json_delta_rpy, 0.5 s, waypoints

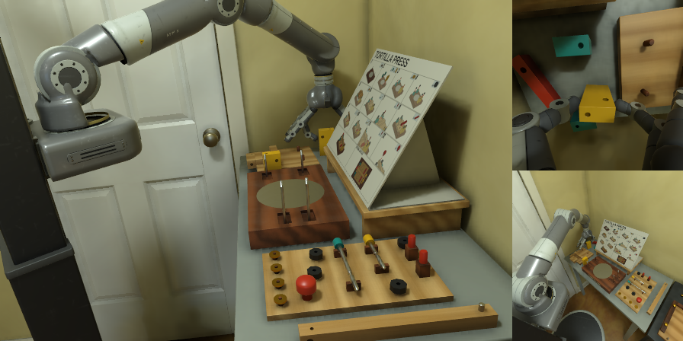R 787 -8 61, -1 0 -100, -74 67 1, 56, tips 0 -41 166, 30 125 157, 0 38 167, -30 125 157. Base. Camera -100 -926 461, 51 78 -36, 81 -58 -11

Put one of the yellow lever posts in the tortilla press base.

{"arm": {"position": {"x": 0.2, "y": 0.0, "z": -12.9}, "rotation": {"roll": 0.1, "pitch": -0.7, "yaw": 0.0}, "grip": 0.29, "thumb": {"thumb_x": 0.0, "thumb_y": 4.9, "thumb_z": -8.0}, "index": {"index_x": 0.0, "index_y": -0.3, "index_z": 0.2}, "middle": {"middle_x": 0.0, "middle_y": -6.7, "middle_z": -6.5}, "ring": {"ring_x": 0.0, "ring_y": -0.3, "ring_z": 0.2}}}
